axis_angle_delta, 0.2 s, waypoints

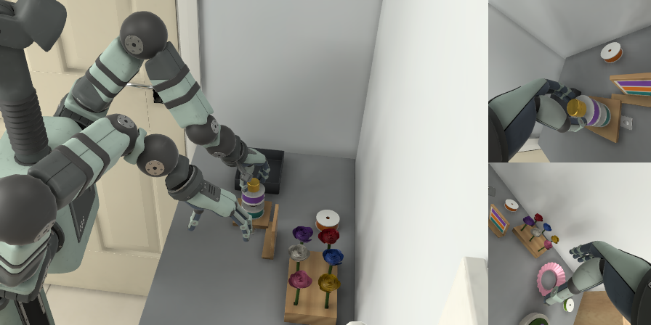R 411 -105 306, 0 0 -100, 100 0 0, 81, tips 13 -10 103, 18 89 104, 3 90 105, -11 90 102. L 466 229 116, -1 1 -100, -68 -74 0, 41, tips 12 -12 105, 20 -66 105, 5 -66 105, -8 -34 55. Base. Camera 483 -871 1112, -3 76 -65, 100 4 1

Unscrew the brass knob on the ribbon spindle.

right position: 0.0 0.0 0.0; rotation: -0.79 -0.61 0.02 0.1
left position: -0.1 0.2 0.0; rotation: 0.00 0.00 -1.00 47.1; gripper: 4.2; thumb: 0.0 0.0 0.0; index: 0.0 0.0 0.0; middle: 0.0 0.0 0.0; ring: 0.0 0.0 -0.1
base: 0.0 0.0 0.0
